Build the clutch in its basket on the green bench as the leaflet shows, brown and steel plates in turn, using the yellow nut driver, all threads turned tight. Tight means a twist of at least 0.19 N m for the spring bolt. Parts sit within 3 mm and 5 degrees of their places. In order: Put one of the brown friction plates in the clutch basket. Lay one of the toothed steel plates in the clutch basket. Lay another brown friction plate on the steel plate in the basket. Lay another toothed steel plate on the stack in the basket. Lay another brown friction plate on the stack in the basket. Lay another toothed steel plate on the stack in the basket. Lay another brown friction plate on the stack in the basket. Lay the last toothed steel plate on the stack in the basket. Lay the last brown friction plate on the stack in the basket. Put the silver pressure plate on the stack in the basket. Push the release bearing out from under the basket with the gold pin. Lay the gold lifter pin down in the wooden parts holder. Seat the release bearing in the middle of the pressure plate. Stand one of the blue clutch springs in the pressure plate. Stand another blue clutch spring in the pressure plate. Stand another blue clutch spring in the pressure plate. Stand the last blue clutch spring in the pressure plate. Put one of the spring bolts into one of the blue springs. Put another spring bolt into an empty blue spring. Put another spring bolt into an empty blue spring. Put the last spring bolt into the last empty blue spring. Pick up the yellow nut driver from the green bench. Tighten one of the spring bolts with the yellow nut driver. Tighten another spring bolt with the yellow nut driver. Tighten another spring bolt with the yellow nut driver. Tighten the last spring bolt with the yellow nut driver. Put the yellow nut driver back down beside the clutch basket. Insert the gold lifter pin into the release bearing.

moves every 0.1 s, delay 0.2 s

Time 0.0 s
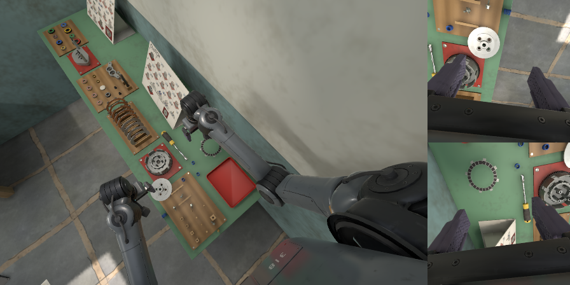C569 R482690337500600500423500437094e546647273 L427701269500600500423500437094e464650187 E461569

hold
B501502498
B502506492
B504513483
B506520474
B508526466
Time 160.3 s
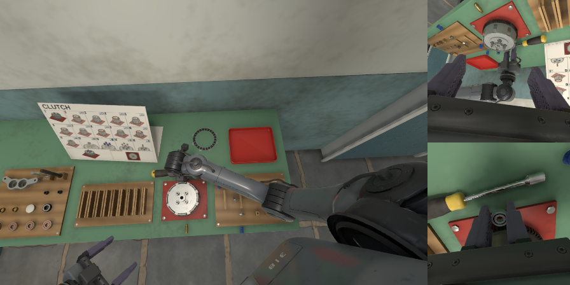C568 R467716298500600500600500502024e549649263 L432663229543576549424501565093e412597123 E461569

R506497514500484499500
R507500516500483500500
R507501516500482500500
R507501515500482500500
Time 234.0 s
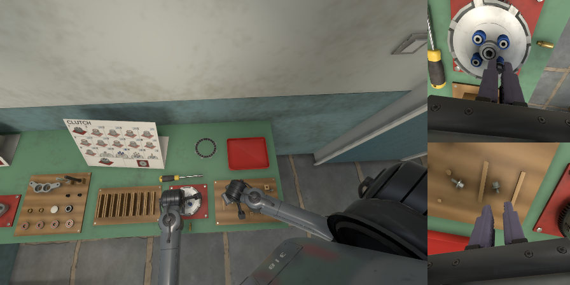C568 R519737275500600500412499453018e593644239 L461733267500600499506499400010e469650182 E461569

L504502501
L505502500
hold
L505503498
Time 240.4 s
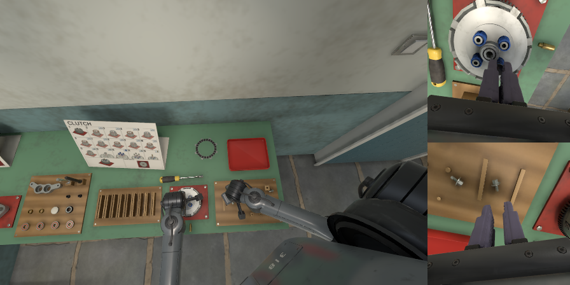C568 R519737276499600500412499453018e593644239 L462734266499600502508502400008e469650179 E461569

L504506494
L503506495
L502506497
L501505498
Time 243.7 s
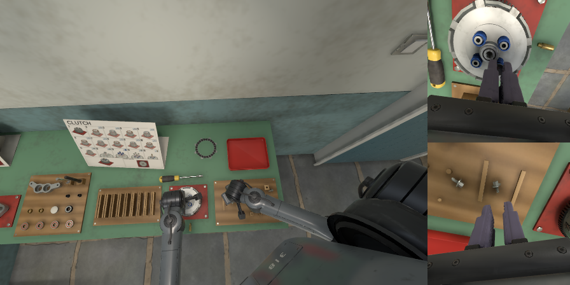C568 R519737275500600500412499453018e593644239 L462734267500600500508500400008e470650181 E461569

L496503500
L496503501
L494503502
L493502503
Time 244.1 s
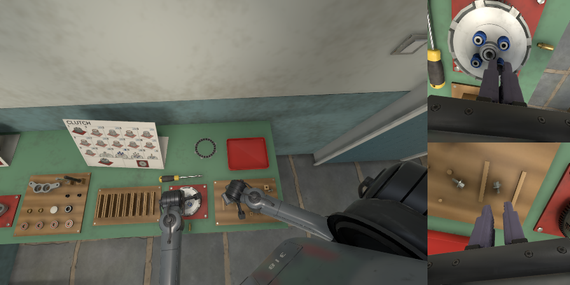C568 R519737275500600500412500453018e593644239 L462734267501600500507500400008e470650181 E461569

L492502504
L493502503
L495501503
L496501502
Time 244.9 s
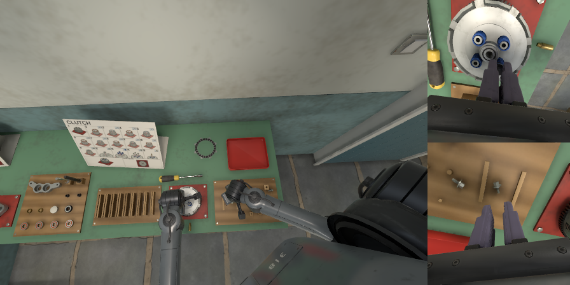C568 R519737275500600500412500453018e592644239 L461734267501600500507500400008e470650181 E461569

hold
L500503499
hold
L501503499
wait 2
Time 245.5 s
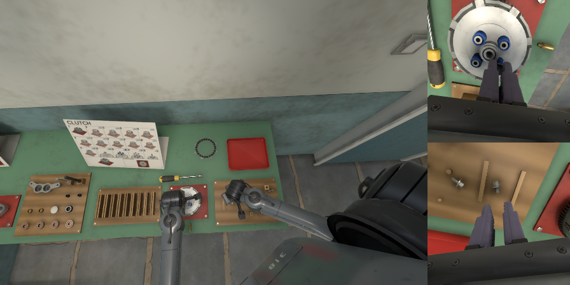C568 R519737275500600500412499453018e593644239 L462734267500600500508500400008e470650181 E461569

L500503500
L501503501
L501503502
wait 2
L501503502501509500500
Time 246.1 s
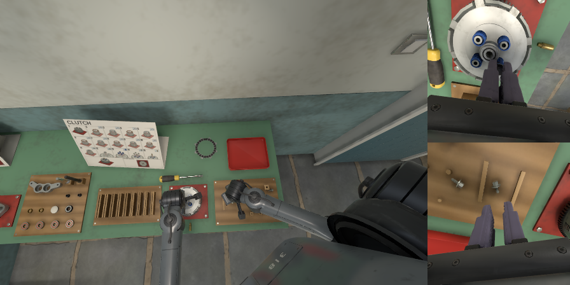C568 R519737275500600500412499453018e593644239 L462734267500600500508500400008e470650182 E461569

L501503502501520500500
L501503502501533500500
L501503502500543500500
L501503502500547501500
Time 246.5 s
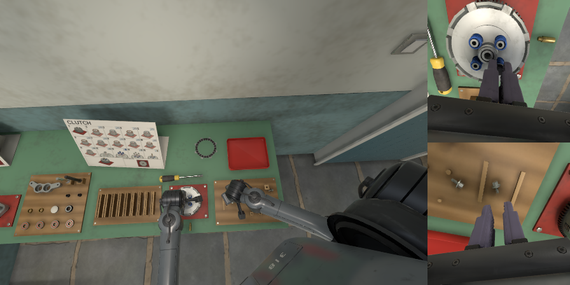C568 R519737275499600500412499453018e593644239 L462734267500600500479500402008e467650181 E461569

L501503503501548501500
L501503503501548500500
L502503503501548500500
L502503503501548500500e476495511
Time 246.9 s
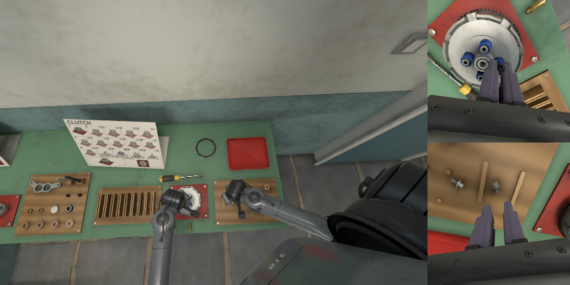C568 R519737275499600500412499453018e593644239 L461734266499600500421499439008e460649183 E461569

L502503503501547500500
L502503503501547500500
L503504503501545500500
L503504503500535500500
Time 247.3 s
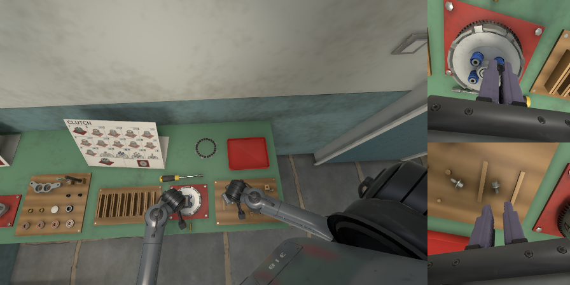C568 R519738275499600500412499453018e593644239 L461734266499600500400499505008e451647187 E461569

L503503503500524500500
L503503503501512500500
L503503503501504499500
hold
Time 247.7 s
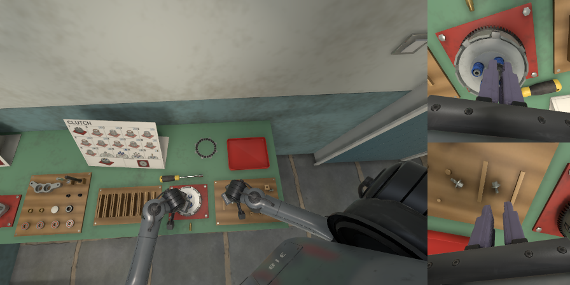C568 R519738275499600500412499453018e593644239 L461734266499600500409499542008e445645190 E461569

hold
L501500501500500500500
hold
hold
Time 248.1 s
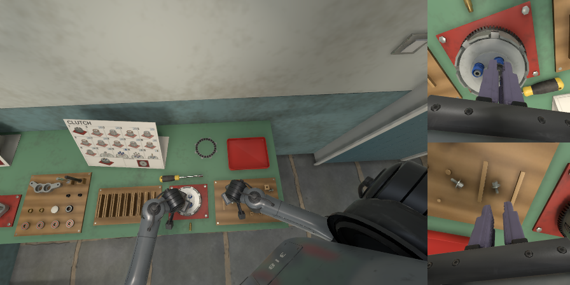C568 R519738275500600500412499453018e593644239 L461734266499600500410499543008e445645190 E461569

hold
L500500500
hold
hold
hold
L500500500500500500510
L500500500500500500506
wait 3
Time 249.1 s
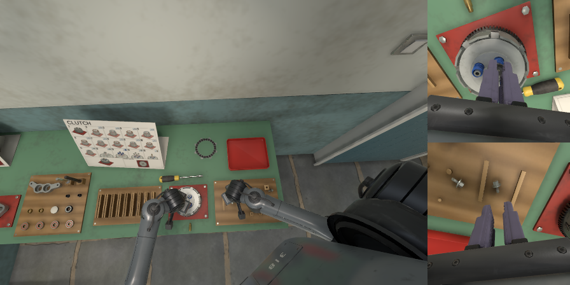C568 R519737275500600500412499453018e593644239 L461734266499600500410499543008e445645190 E461569

hold
hold
R500506500 L501496501501500500500
R500514500500499500500 L502489502
R500524499500497500500 L502477501
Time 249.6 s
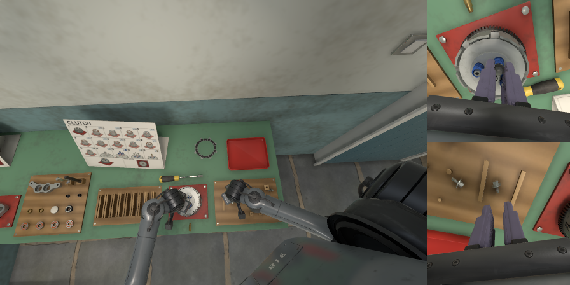C568 R519738275500600500412499453018e592644239 L461734266499600500410499543014e445645189 E461569

R500531499500497500500 L501466501
R500531500500498500500 L499467500
R500524500 L498476499500500500500
R500516500 L499486499
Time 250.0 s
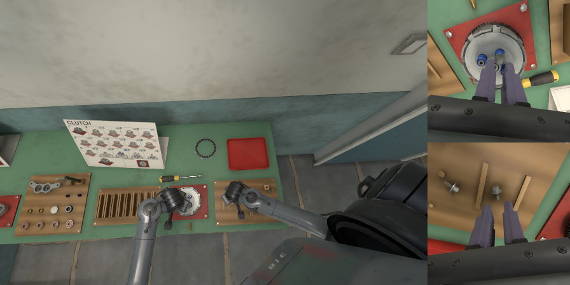C568 R519749275500600500413500450018e587646242 L462722267499600501410499543014e451647187 E461569

R500510500
R500506501
R500502500
hold
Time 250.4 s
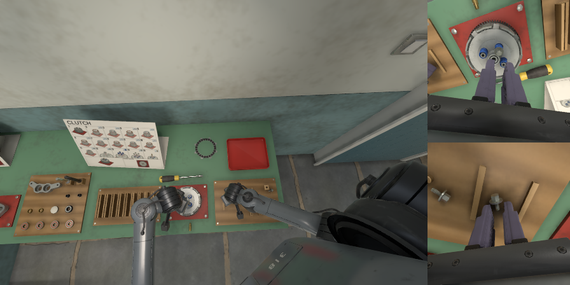C568 R519756275500600500413500450018e584647243 L461717267500600501410499543014e455648187 E461569

R500500500500500500482
R500500500
hold
hold
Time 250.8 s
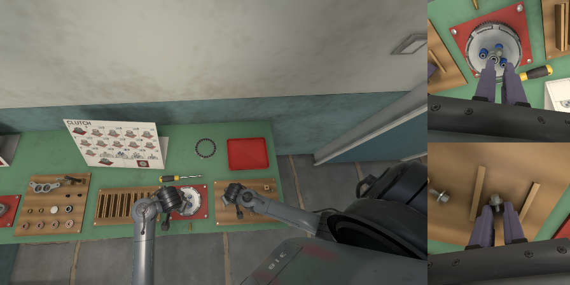C568 R519756275500600500413500450018e584647243 L461717266499600501410499543014e455648187 E461569

hold
hold
hold
hold
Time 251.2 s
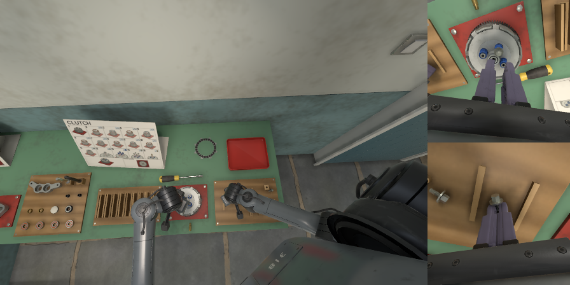C568 R519756275500600500413500450004e584647243 L461717267499600501410499543014e455648187 E461569

R500491500 L501499501505497497507
R500480501 L502498501511492494500
R499471500502502502500 L504497500517488490500
R497467502505505504500 L507495503522485486500
R492470506511510508500 L508492505523485482500
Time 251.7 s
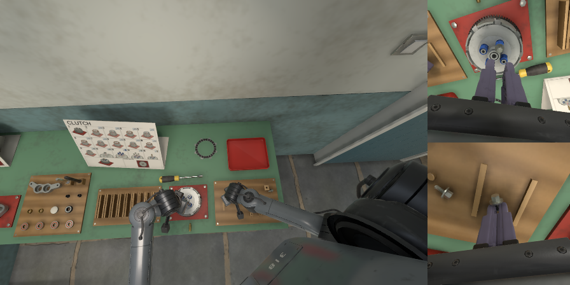C568 R519750275499600500413499450004e589645241 L462717267505599512406500535016e449647177 E461569

R486476510517516512500 L508489507522485479500
R483479512518520517500 L508485510519486475500
R481480513517521521500 L509483511515488472500
R479479514514521524500e505495485 L510482513507489470500
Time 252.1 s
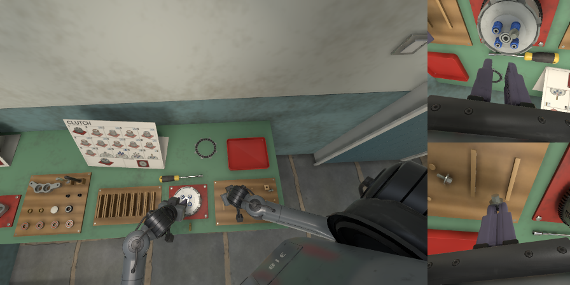C568 R514737278486597520406494467004e597642240 L466713270525586545403519516021e448646160 E461569

R478478514510521526500e503495485 L511482515500491470500
R477479513504520528500e502496486 L512487518496494474500
R475480511497518528500 L512494517494496480500
R476482509489516527500 L511501514496498489500
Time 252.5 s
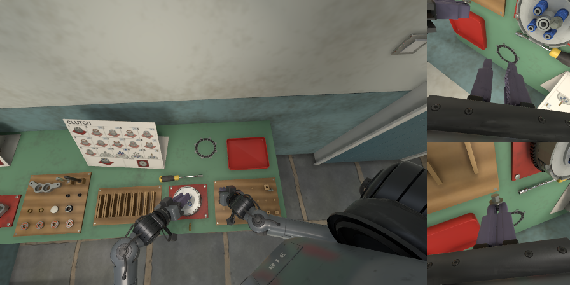C568 R505728284464582544407462494004e599640234 L470705276550565557419558504021e450647166 E461569

R476484508482514525500 L509506510
R478488505477512522500 L506506505
R480490504474511519500
R482492503472510515500
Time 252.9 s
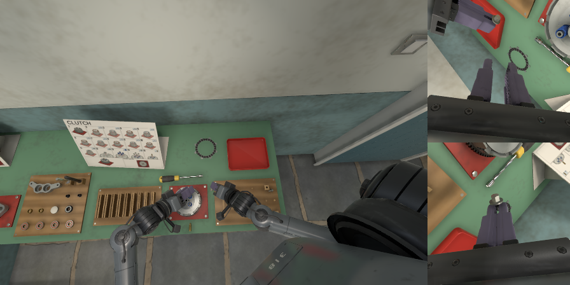C568 R495721288444573540431433526004e598640232 L475706281557560556428569499021e451648172 E461569

R483494503470509512500
R485495502469508510500e487509519
R487496501469507508500
R490497501475505505500
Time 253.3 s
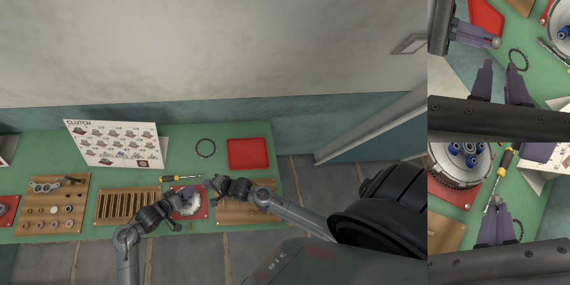C568 R487717289433572518453439563004e594643237 L475706281557561556427569499021e451648172 E461569

R493499500483503503500
R497500499492502501500
hold
R500500500
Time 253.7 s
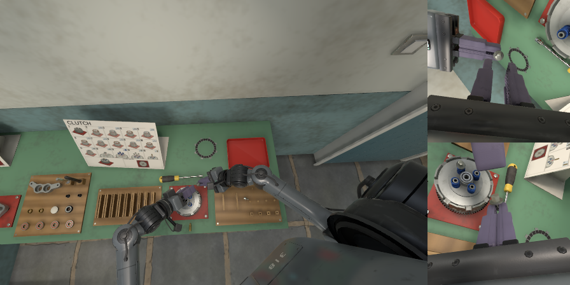C568 R483716289428570500462460583004e589646242 L474707281557561556427569499021e451648172 E461569

hold
hold
hold
L503503502
L506506505499500501500
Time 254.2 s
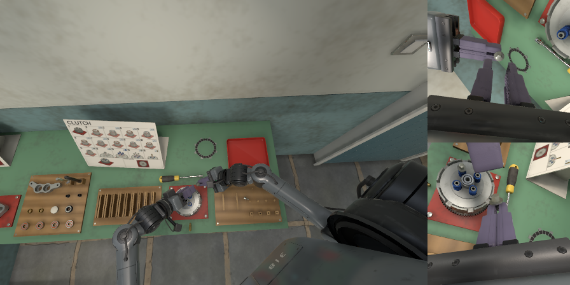C568 R483716289428570500462460583004e589646242 L475707281557561556427569499021e451648172 E461569

L509509508
L510510509
L509510508
L507508506
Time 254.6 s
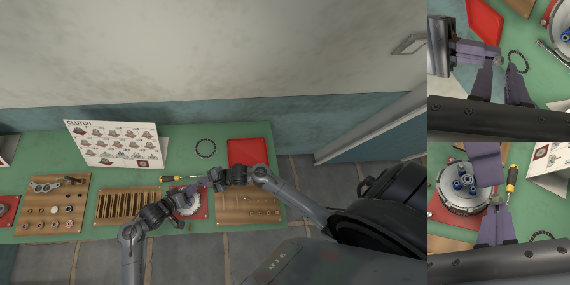C568 R483716289428570500462460583004e589646242 L478710284557561555427568499021e453648175 E461569

L505505504
R500500500499500500500 L503503503
hold
hold
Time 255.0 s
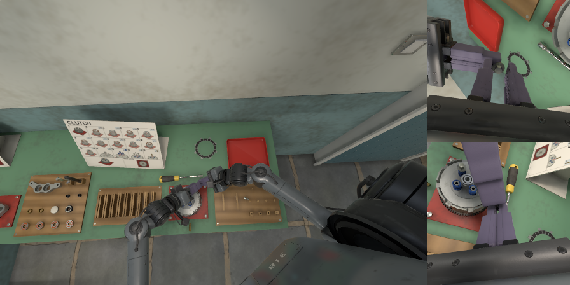C568 R483716289428570500462461584004e588646242 L480713286557562555427568499021e454649178 E461569

L500500500500500500478
hold
hold
hold
hold
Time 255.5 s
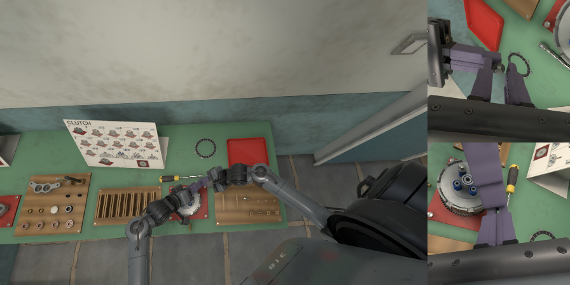C568 R483716289428570500462461584004e588646242 L480713286556562555427568499013e454649178 E461569

hold
hold
hold
R500500500500500500514
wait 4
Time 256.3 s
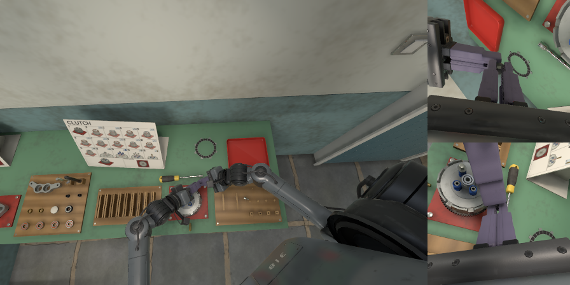C568 R483716289428570500462461584012e588646242 L480713286556562555427568499010e454649178 E461569

hold
R503497500 L497497498
R509491500 L493493493
R518489499499502499500 L488488485499498500500
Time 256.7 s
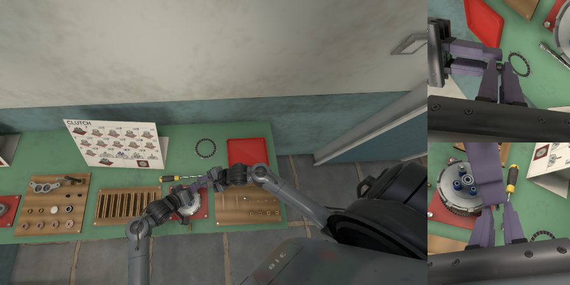C568 R483716289428570500462461584018e589646242 L480712286556561555427568499010e454649178 E461569

R528492497496507496500 L485483476497494500500
R537502494492514491500 L485484469493487500500
R544516490488521486500 L487490466489479500500
R549524488487524481500 L490496470485474500500
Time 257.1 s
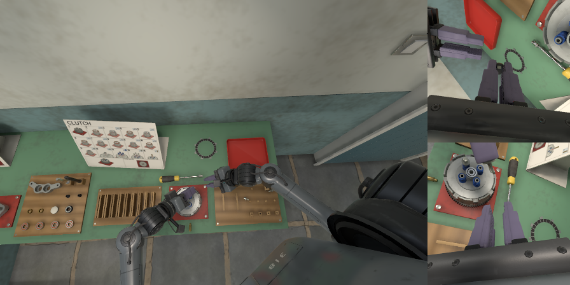C568 R495713288434575503469469590018e596642236 L474706276550565557427568487010e455648165 E461569

R552525486487525479500 L492502477482473500500
R553524486488525477500e491489464 L494507485481473500500
R556523485488524476500e482489462 L496511490479473500500
R557521481489523475500e491490475 L497513494478474500500
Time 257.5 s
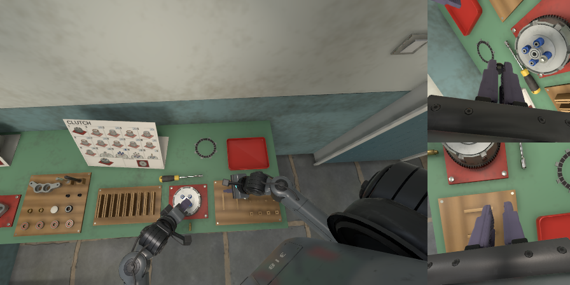C568 R517724283461592507499492600018e595637221 L470706266528579554441559444010e466647152 E461569

R557519481491523475500e511493495 L498515499478475500500
R546519485494518480500e515498506 L500517501478475501500
R527521492498510488500e502503505 L501518503478475502500
R509517497499504495500e493504503 L500519505478476503500
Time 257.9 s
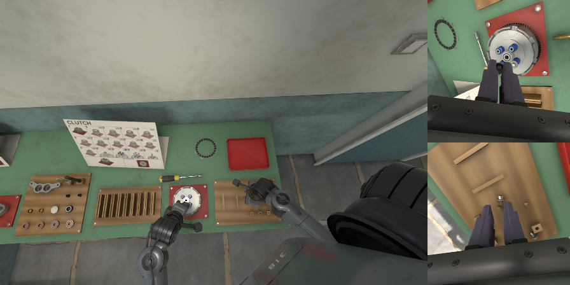C568 R541732275495600500530501595018e596634215 L469713264511594533470534411010e474648159 E461569

R501508499e496502502 L500519507479478503500
Re500501502 L502521507483483503500
L502523504489490502500
L500521501495495501500
